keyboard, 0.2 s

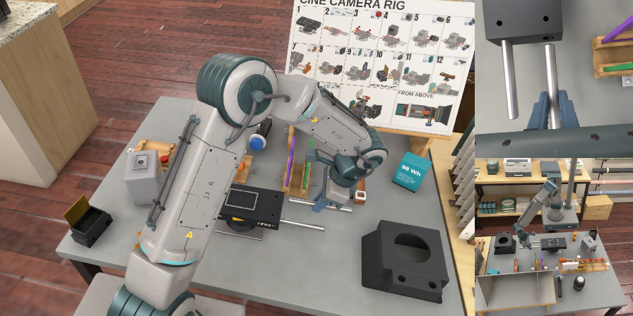R 190 707 535, -30 95 7, 23 0 97, 14. Base. Camera 795, -2 71 71, 100 2 0

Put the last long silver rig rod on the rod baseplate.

> d1 f6 x14
